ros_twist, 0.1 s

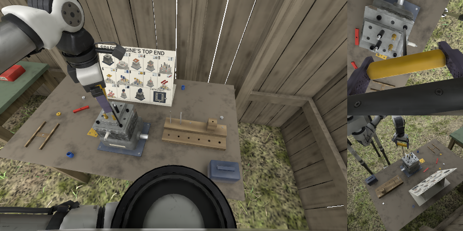R 559 210 358, 0 -1 -100, -91 -41 1, 99. Base. Head 0 54. Camera 243 0 694, 59 0 -81, 0 -100 0

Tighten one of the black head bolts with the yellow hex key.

twist: {linear: {x: -0.004, y: -0.005, z: -0.022}, angular: {x: 0.00, y: 0.00, z: 0.00}}
gripper: {position: 0.089}
cmd_vel: {linear: {x: 0.000, y: 0.000}, angular: {z: 0.00}}
head: {pan: 0.00, tilt: 0.00}
